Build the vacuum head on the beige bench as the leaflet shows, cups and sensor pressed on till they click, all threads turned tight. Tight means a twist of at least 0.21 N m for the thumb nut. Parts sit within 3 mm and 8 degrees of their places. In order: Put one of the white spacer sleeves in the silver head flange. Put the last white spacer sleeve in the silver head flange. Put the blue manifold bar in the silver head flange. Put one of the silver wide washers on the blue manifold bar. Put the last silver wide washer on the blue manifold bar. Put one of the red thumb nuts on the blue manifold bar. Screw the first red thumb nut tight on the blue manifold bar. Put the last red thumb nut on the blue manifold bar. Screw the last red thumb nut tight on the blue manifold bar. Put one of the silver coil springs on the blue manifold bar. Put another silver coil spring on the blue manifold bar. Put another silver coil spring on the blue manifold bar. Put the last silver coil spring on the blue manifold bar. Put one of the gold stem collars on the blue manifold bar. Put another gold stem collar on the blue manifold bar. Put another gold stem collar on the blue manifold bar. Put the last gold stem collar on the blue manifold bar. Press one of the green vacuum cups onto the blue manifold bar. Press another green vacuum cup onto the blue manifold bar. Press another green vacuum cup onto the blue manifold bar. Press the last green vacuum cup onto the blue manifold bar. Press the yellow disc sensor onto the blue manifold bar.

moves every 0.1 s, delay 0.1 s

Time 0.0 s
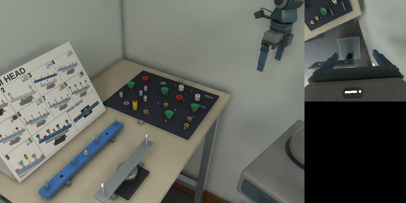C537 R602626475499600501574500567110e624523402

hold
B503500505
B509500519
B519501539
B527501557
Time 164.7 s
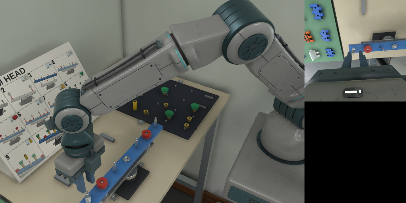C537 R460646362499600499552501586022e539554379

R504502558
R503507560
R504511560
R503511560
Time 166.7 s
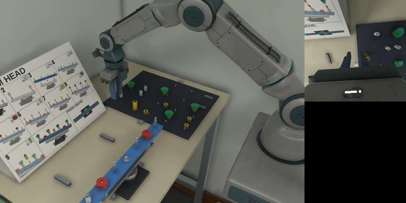C537 R466665480500600499552501586026e529563436

R503511552e495525529
R502511544
R501511528
R501511515
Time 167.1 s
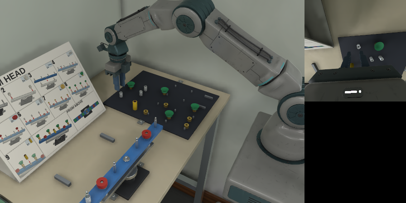C537 R467669500500600499552501586026e527573448

R501506505
R500502501
hold
R500500500
hold
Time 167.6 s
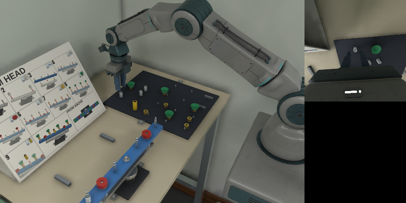C537 R467671502500600499552501585026e527576451

R500502500
R500507500
R500512500
R500516500
R500516500
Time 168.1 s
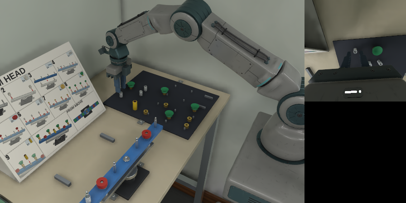C537 R467675502500600499552501585026e527577451

R500513500
R500509500
R501505500
hold
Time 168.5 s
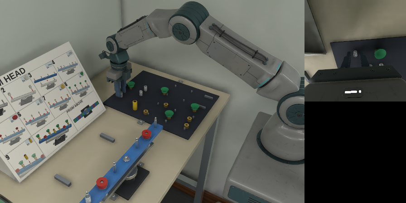C537 R467680502500600499552501585026e526580452

R500500500
hold
R500500500500500500474
hold
hold
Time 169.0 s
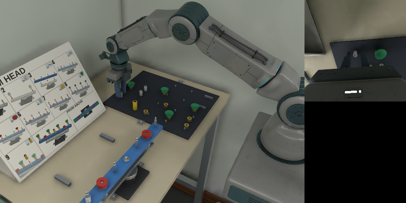C537 R467680502500600499552501585020e525580452

hold
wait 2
R501497491
R501493480
R502487464
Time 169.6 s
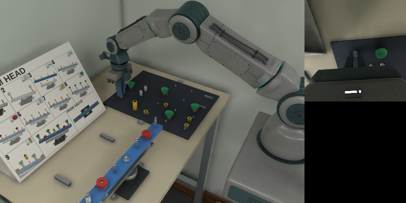C537 R467679500499600499552501585012e526579451

R502483453
R503481446
R503481445
R503481445
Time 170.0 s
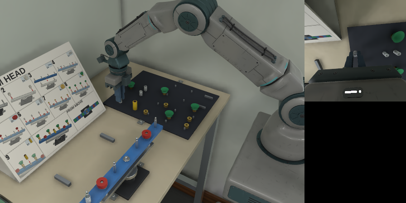C537 R468673481499600500552501585012e527568441

R504481445
R503481445
R503481445
R503481445
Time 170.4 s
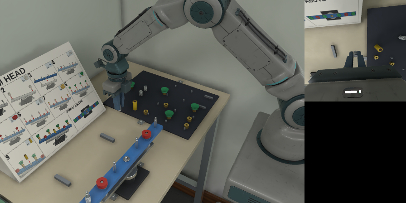C537 R470665459499600500552501586012e532557427

R503481445
R503481445e514484468
R503481445
R503481444
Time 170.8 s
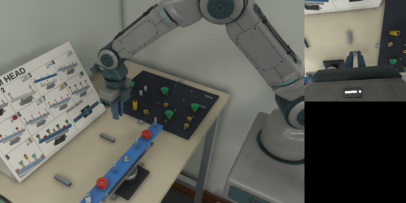C537 R471658437500600499552501585012e537549415

R503481445
R503481445
R503481445
R504481445
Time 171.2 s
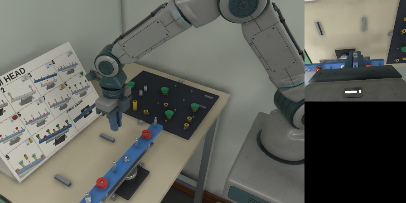C537 R473650415500600499552501585012e544544404

R503481445
R503483446
R502485449
R502493459
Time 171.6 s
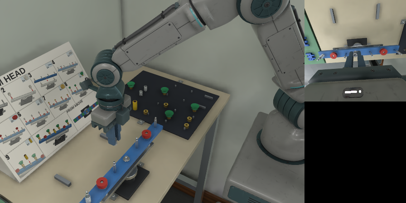C537 R474643393500600499552501586012e549541396

R502501470
R501509484
R500511493
R500508499
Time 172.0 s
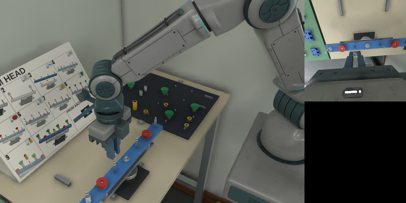C537 R475644383500600499552501586012e550541391

hold
hold
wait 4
R500501501
R500502500
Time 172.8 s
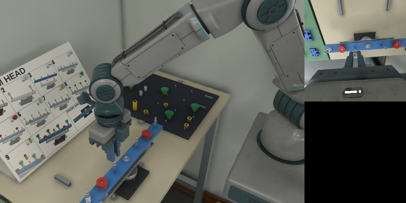C537 R475645383500600499552501586012e550542390

R500504500
R500505500
R500506500
R500506500
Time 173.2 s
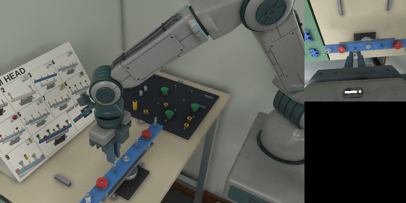C537 R475647383500600499552501586012e549542390

R500506500
R500506500
R500505500
R500505500
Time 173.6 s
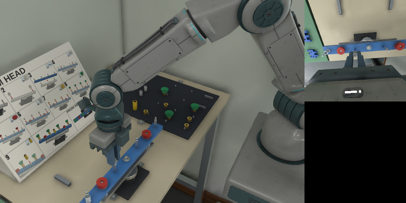C537 R475649383500600499552501586012e548543390

R500505500
R500506500
R500506500
R501505501
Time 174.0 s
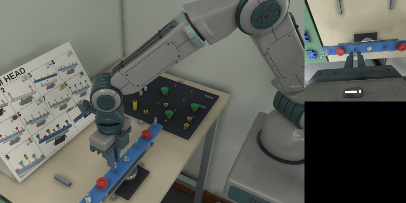C537 R475652382500600499552501586012e547544390

R501505501
R500506500
R500506500
R500506500
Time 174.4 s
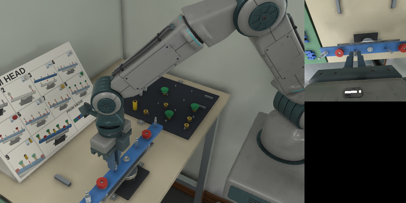C537 R475654382500600499552501586012e546545389

R500505501
R500505500
R500505500
R501506500
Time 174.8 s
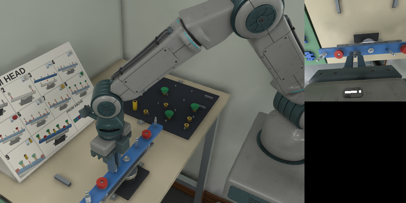C537 R475656382500600499552501586012e545546389

R500505501
hold
R500500500
hold
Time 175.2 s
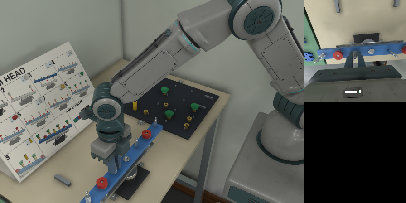C537 R475658383500600499552501586012e544546389

hold
R500500500500500500510
hold
hold
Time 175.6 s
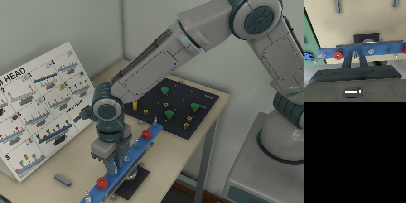C537 R475658383500600499552501586022e544546389

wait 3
R500490500
R500480501
R500469504e513489501
R502467510
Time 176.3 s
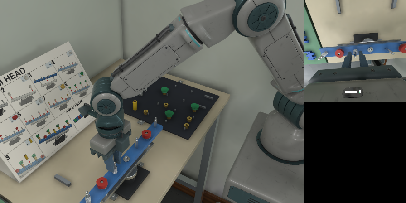C537 R475653383500600499552501586022e546545390

R503475524
R505488542500500500504
R506501554
R507508557
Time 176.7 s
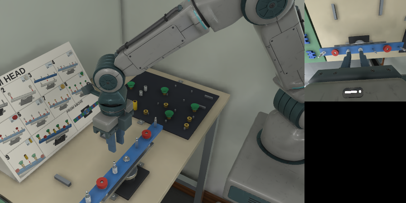C537 R476644394500600499552501586026e550540393

R507512556
R506513557
R507513557
R507512557
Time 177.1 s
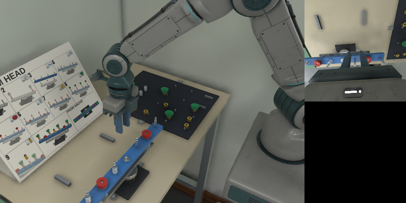C537 R478649417500600499552501586026e549540403

R507512556
R507513557
R506513557
R507513557
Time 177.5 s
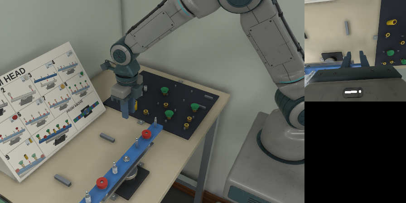C537 R481654440500600499552501586026e546542413

R507513556
R507513556e490513526
R507512557e490515527
R507512557
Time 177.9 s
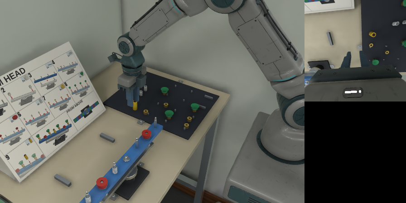C537 R483659462500600499552501586026e542546424

R507512557
R507513557
R506513556
R506513555
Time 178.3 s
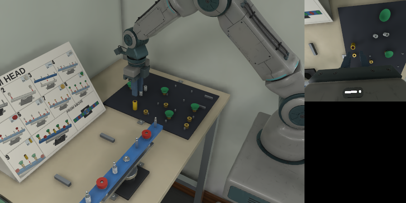C537 R486664485500600499552501586026e538553437

R506513548
R505512540
R503511526
R501510514
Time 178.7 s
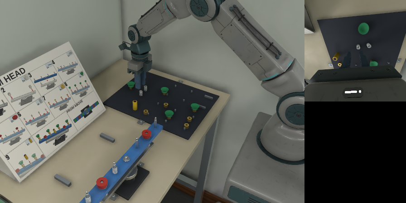C537 R488669504500600499552501586026e537561449

R500506504
hold
R501500500
hold
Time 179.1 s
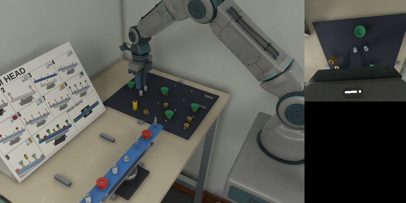C537 R488671506499600499552501586026e536564452

hold
R500505500
R500510499
R500515499
R500516500
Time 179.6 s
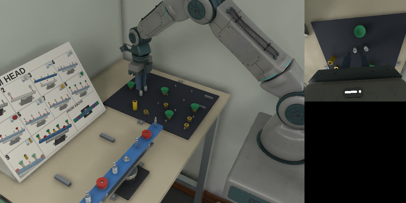C537 R488673506500600499552501585026e535565452

R500514500
R500511500
R500507500
hold
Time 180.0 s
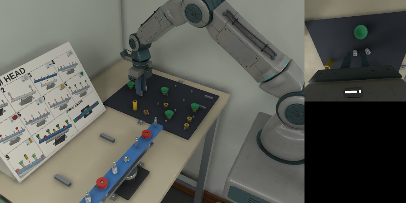C537 R488679506500600499552501585026e534568453

R500501500
R500500500499500500474
hold
hold
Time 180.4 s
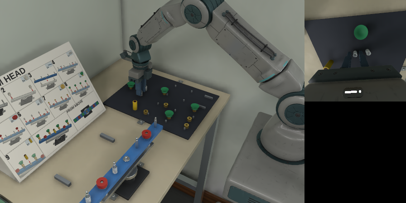C537 R488680506499600499552501585012e534568454

hold
hold
hold
R500491495
R500481488
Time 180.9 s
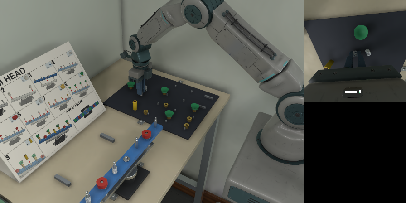C537 R488680506500600499552501585012e534568454

R500473472
R500472457
R499474446500500500500e508468460
R500477443
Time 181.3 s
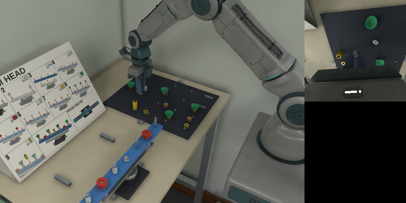C537 R488670493499600499552501585012e537559446

R501480442
R500480442
R500479442
R500479442
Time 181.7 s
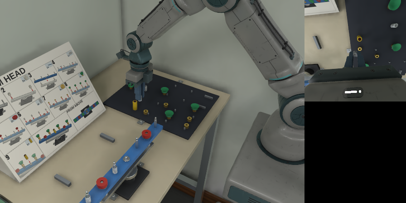C537 R488661470499600499552501585012e541548431

R500480443
R500480443
R500480442
R500480442
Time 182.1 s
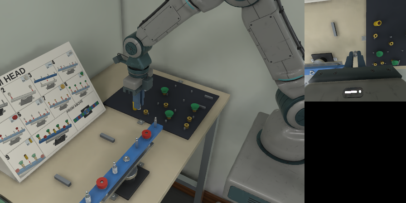C537 R488653447499600499552501585012e548540418

R500480442
R500480443
R500480444
R500483446
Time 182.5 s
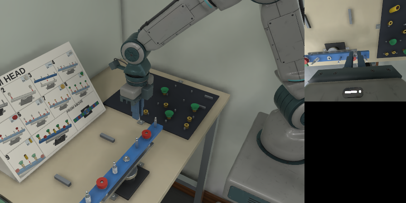C537 R489645424499600499552501585012e556535408

R500491455
R500499465
R500507481
R500511493
